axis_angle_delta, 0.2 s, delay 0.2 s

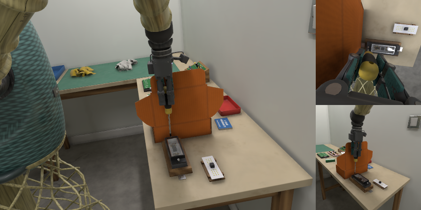R 562 -42 216, 0 6 -100, -21 -98 -6, 31. Camera 456 -809 549, 9 90 -42, 98 -15 -12

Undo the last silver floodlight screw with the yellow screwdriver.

position: -0.1 0.0 0.2; rotation: 0.00 0.07 -1.00 27.7; gripper: 2.1
